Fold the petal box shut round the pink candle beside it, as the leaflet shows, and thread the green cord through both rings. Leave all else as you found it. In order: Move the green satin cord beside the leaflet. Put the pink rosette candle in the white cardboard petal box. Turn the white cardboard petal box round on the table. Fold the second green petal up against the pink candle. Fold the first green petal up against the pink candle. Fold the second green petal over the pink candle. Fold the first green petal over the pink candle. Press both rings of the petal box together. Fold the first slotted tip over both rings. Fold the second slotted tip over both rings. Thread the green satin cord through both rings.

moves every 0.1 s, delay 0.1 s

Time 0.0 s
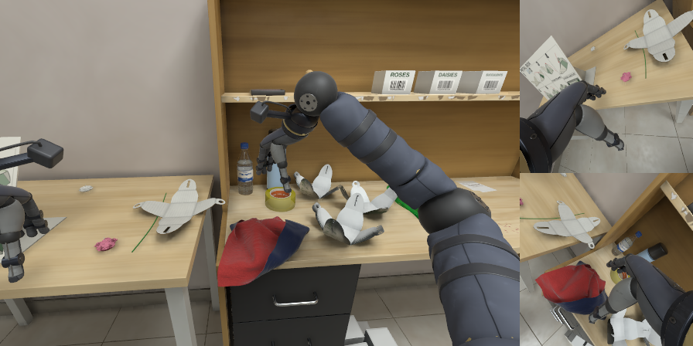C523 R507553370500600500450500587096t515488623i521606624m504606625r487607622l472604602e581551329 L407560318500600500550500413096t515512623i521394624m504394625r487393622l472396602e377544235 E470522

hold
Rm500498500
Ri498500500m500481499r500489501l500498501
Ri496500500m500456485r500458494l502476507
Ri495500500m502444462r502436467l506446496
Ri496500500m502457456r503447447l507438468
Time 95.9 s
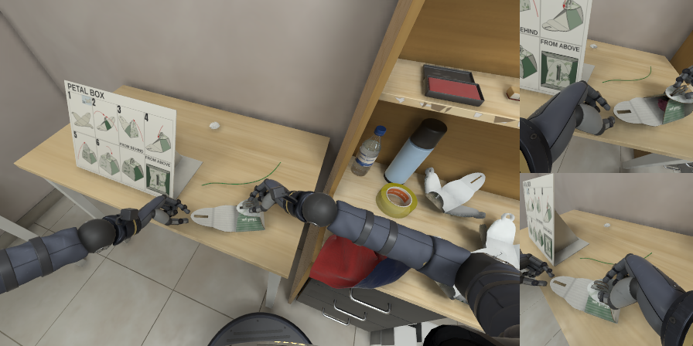C553 R495638330428570494492500600008t514530624i515563625m506544575r491540566l478539559e603606270 L444650326570571506508500400006t515468624i516438626m506456574r490460566l479461559e368578244 E497552

R503504500t501505500i500496500 L509509501
Rt501505500 L513505501
Rt500505500i500495500 L512502501
Rt500505500i501495500 L509501501
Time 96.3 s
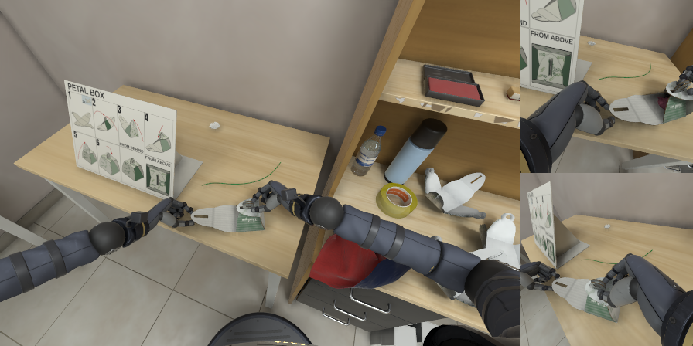C553 R496639330426567494492500600002t516534625i516559625m506543575r491540566l478539559e604606269 L449653326571571506508500400006t515468624i516438626m506456574r490460566l479461559e371583245 E497552

Rt499505500i500495500
Rt499505500i501495500
Rt499506500i500500499
Rt499503499i501497499
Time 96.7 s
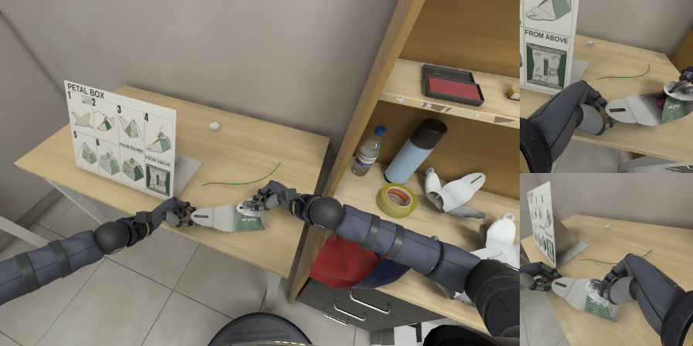C553 R496639330426567494492500600000t516537625i516556626m506543575r491540566l478539559e604606269 L450653327570571506508500400006t515468624i516438626m506456574r490460566l479461559e371584245 E497552

Rt499507497i501493497m500500498r500500499
Rt500510496i502487496m500500497r500500497l501500497
Rt500512495i502486495m500500497
Rt499507497i501491497m500500497r500500497
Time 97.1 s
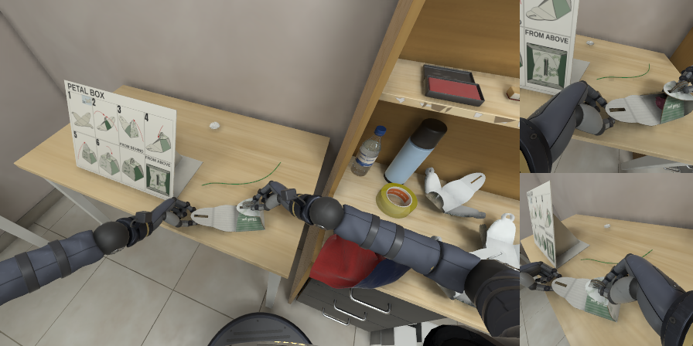C553 R496639330426567494492501600000t517539624i516554625m506544572r491540563l479539557e604606269 L450653327570571506508500400006t515468624i516438626m506456574r490460566l479461559e372584245 E497552

Rt499504499i501495499m500500497r500500497l500500498
Rm500500497l500500498 L501498500500501500500
R500500501498500500500m500500497r499501498l500501498 L505488500
R500500501495500500500m500500497 L510476501
R500500502493500500500 L514471502
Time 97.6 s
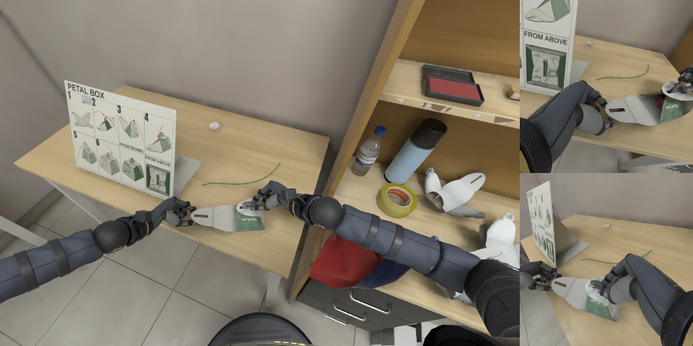C553 R496639330426567492492503600000t516538625i517554626m506544568r490540561l479540555e604605270 L451649327571571506508500400006t515468624i516438626m506456574r490460566l479461559e371582245 E497552

R500500502493500499500 L516472502e498492507
L519474502e500496508
R500500500498500500500 L522476502
Rt500507498r500501499 L525479502
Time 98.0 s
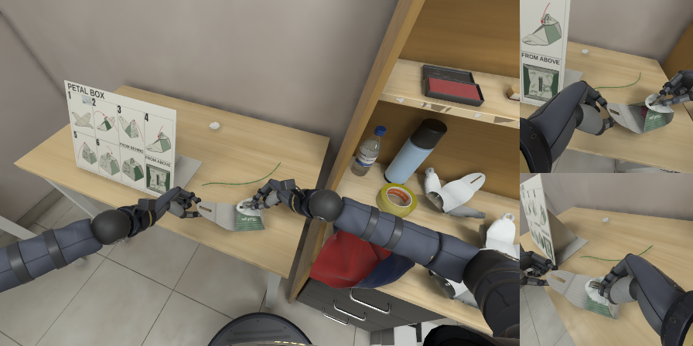C553 R496639331427567487492510599000t516538625i517554626m506544567r490541560l479540554e604603273 L458638328570571506508500400006t515468624i516438626m506456574r490460566l479461559e371581248 E497552

Ri500497499 L527483502
Rt501506498 L529486502500500501500i499501500
L530488502500500502500
L531491502500500503500
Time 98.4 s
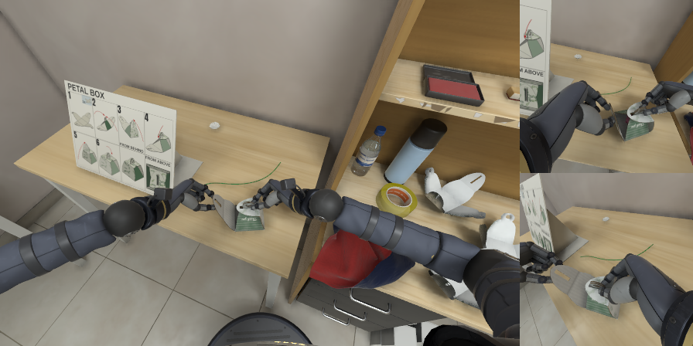C553 R496639331426566487492511599000t516538625i516554626m506544567r490541560l479540554e604603273 L470631328570572506508500400006t515468624i515438626m506456574r490460566l479461559e375587254 E497552

L530494502500500503500
L527498502500500503500
L522500502500500503500i500500499e516511516
L513500501
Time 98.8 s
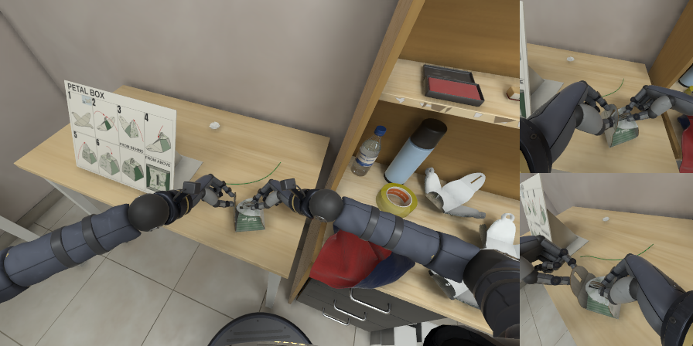C553 R496639330426566487492511599000t516538625i516554626m506544567r490541560l479540554e604603273 L482629329566574505508500400005t515468624i515439626m506456574r490460566l479461559e383594261 E497552

hold
hold
Rt502506498
L501501500t501495499i501503499m500501499r500500499l500499499
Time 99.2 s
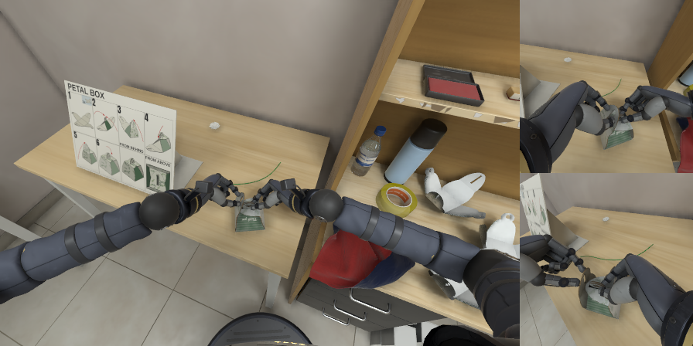C553 R496639331426566487492511599000t516538624i516554626m506544567r490541560l479540554e604603273 L484629329566575506508501400005t515468624i516439625m506456574r490460566l479461559e384594262 E497552

R500500502496500500500 L504501500499500501500m500500497r500500497l500499498
R499500503493500499500 L507502500l501500497
R499500502495500499500 L508502501500500502500i500501500m500500497r500500497l500500497
L509502501m500500497r500500497
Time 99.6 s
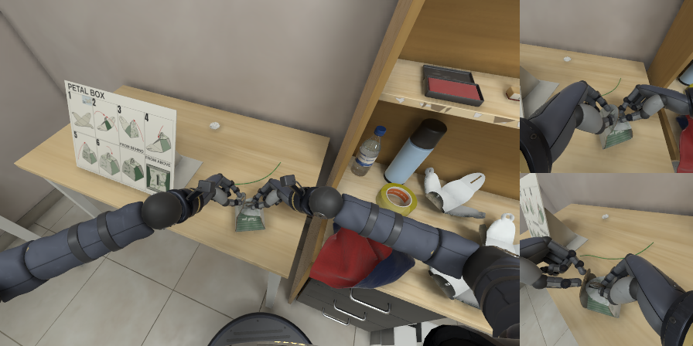C553 R496639331427566483492516598000t516537624i516554625m506544567r490541560l479540554e604602275 L485630330565576505508500400000t516463623i516442624m506456571r490460563l479461557e386596263 E497552

Rt502509497i501496498l500501499 L509502500500499502500m500500497r500499498l500499498
Rt502510497i501494498m500501499r500501498 L509502500500499502500m500500497
Rt502507498i500497499 L508502500500500503500r500499499
Rr500500499 L507502501500500503500
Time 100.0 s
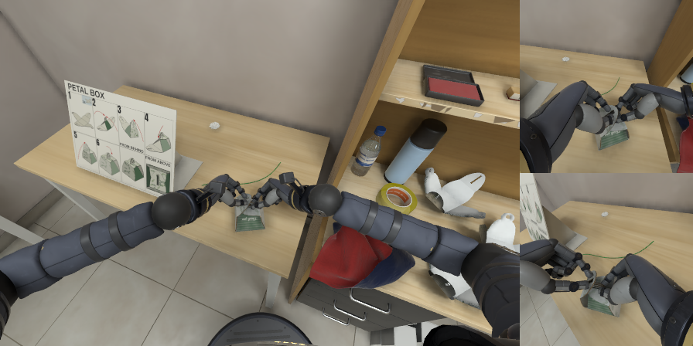C553 R496639331427566483492517598000t516538624i517554625m506544566r490542559l478541553e604602275 L489630330562578506509500400000t516463623i516442624m506456568r490459561l479460555e389598265 E497552

Rr500500501 L505502501
Rm500500501
Lt500501500m500500501
Li500499501r499500501l500500501
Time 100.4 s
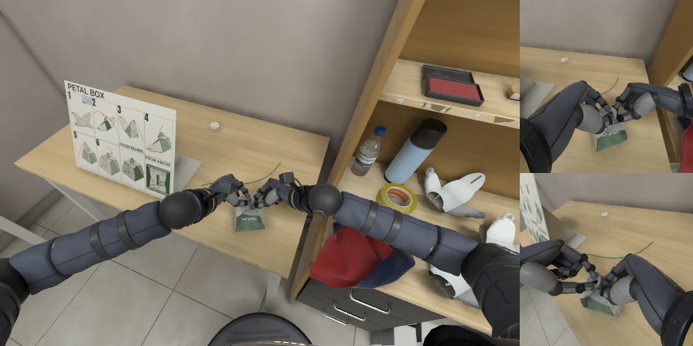C553 R496639331427566483492517598000t516538624i516554625m506545566r490542559l478541553e604602275 L491631330561579506509500400000t516463623i516442624m506456568r490459560l479460555e391599266 E497552

Rt502505499i500498499 L500500500500500501500t500502501
Rt501502500i500499500 L501500500499500502500t499502501i499498501m500500502r500500502l500500502
Rt500499500i500501500 L503500501499499503500t500504501i499496501m500501503r500500502l500501502
R501500501t500498500i500502500 L503501501500500503500t500504501i499496501m500501504r500501503l500501504
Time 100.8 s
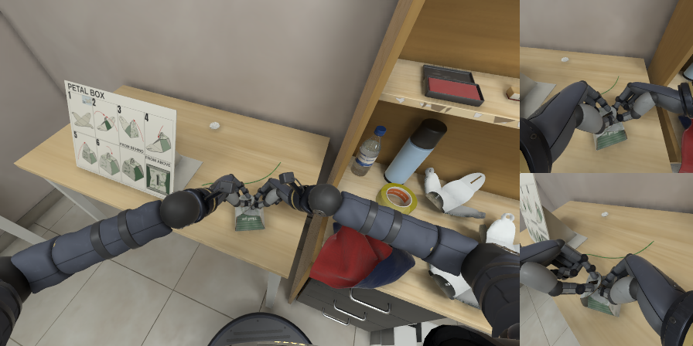C553 R496639331427566483493517598000t515537625i516554625m506545567r490542559l478541553e604602275 L491631330559581505509500400002t515465624i516441625m507456570r490459562l478460556e392599268 E497552

Rt500497500i499504500 L502501501500502502500t500504500i499496500m500501504r500501503
R505499500t500496500i499505500 L501501501500502501500i499497500m500500502r500500502
R509499501i499507500m500499503r500499503l500500502 L501502501500502501500t500501500m500499502r500500502
R515499502i499507500m500498504r500498503 L503504500500502502500i500497500
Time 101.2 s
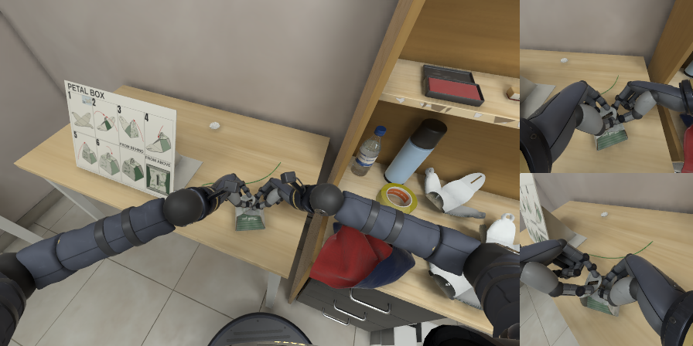C553 R498639331427566483493517598003t515533625i516558625m506544567r490542560l478541554e605601275 L492632330557582504507500400007t515469624i515438625m507457574r490460565l478461559e393599269 E497552

R521498502m500499505r500498504l501498503 L505505500500503504500r500500501
R527495503500500499500m500499503r500499503l501498504 L506506501500503505500i500498501
R528490504501499497500i500500501m500500502e521478498 L505507501500502505500i500500501
R524485506504499493500m500500502r500500502e516479503 L505508501500502505500i500501500
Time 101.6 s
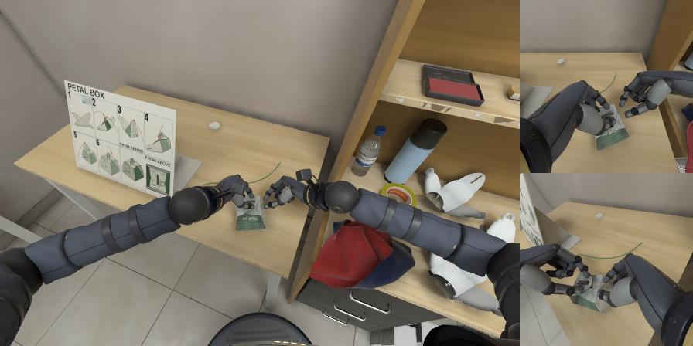C553 R508637333428568483492517598005t515532625i515563625m507543572r490540564l479539558e613594273 L493634330552586502503500400008t515469624i515436626m507456574r490460566l478461560e395599271 E497552

R517482508507498489500i500498500r500500502l500500502 L504509500500502504500i500502500
R511481509508498486500l500500501 L502509500
R508480509509498485500 L501507500
R507481509509498486500 L501506500
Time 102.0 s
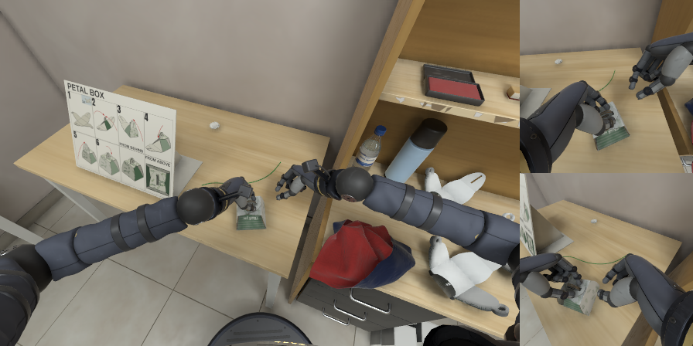C553 R515629337443581490492507599005t515532625i515561625m507543574r490540566l479539559e615588277 L495637331549587501501500400007t515469624i515437626m507456574r490460566l478461560e397600272 E497552

R506483508508498487500 L501505500
R503489505505499492500
L500504500
Lt499501500
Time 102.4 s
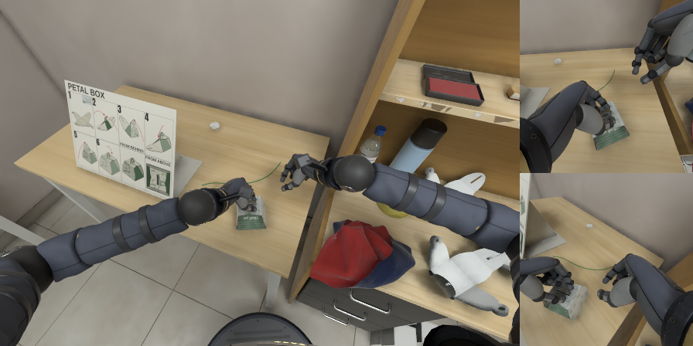C553 R517624339453588496491500600005t515532625i515561625m507543574r490540566l479539559e614586280 L495638331549587501501501400007t516469624i516438626m507456574r490460566l478461560e397600273 E497552

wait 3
Rt500499500i500503501 Li500499499
Rt499490502i499513503 Li499499499
Rt499474502i499529502
Rt500462499i500537498 Lt498502501
Rt501465496i501531495 Li500500501
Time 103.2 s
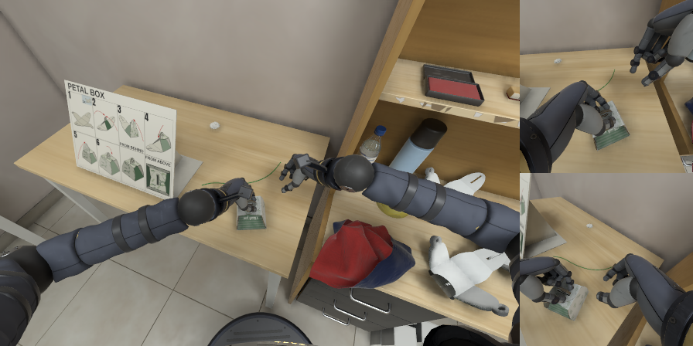C553 R517625339453588496491500600030t514517627i514581628m507543574r490540566l479539559e614586280 L495638331549587501501501400007t516469624i515437625m507456574r490460566l478461560e397600273 E497552

Ri501518496
hold
hold
hold
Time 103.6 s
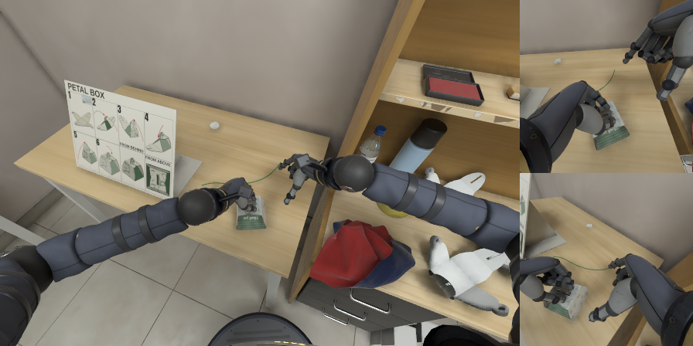C553 R517625339453588496491500600071t515488623i515606624m507543574r490540566l479539559e614586280 L495638331549587501501501400007t516469625i515437626m507456574r490460566l478461560e397600273 E497552

hold
Lt497502500
hold
Rt500513502i500495502 L500502500t497503500
Rt500517500i500489502 L499496500e498494503
R497499503500500498500t500517495i500489501 L495488499500500501500e494490504
R487497509501499495500t499513489i499488497 L486482499500501501500t500501500
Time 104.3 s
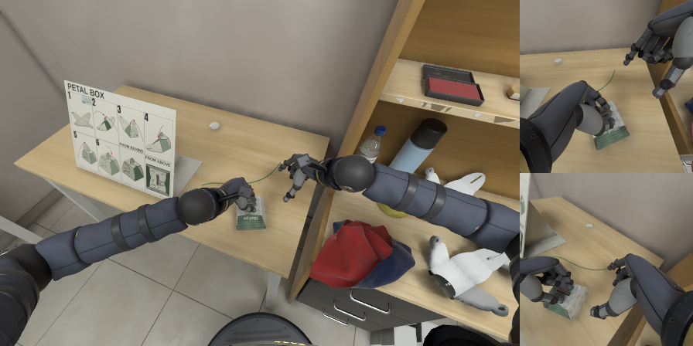C553 R516625339454589496491500600050t516504623i515595626m507543574r490540566l479539559e613587280 L494636330548588501501500400010t513471624i515437626m507456574r490460566l478461560e396598273 E497552

R477495515501499492500t500512484i499490492 L477482496501503502500t502499500
R472493518502500491500t501512487i501487483 L470486493504507504500t502498500
R471494518502500491500t501514492i501489485 L467492490507511506500
R471496517502500491500t501510497i502490490 L468496488508513508500
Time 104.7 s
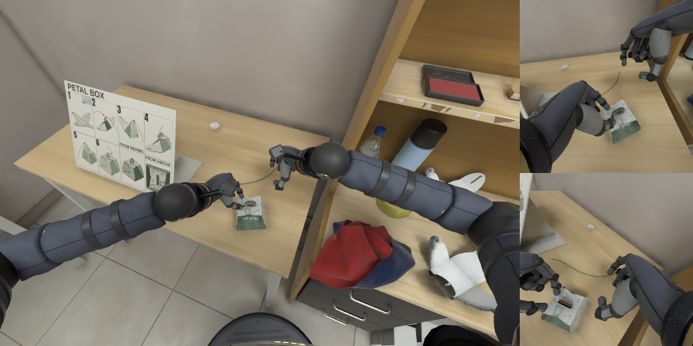C553 R506623346465593497490499599027t516519607i516579611m507543574r490540566l479539559e601589292 L482630327543590501491506401008t515470624i515437626m507456574r490460566l478461560e385590269 E497552

R472497516502500491500t501512499i501490497e463497527 L470498487508513509500
R472501515502500492500t501507500i501489500e463496524 L472500487508514509500
R471504515502501492500i501488500 L475502487508514509500
R470508512502500493500i501495500 L479504488509514509500
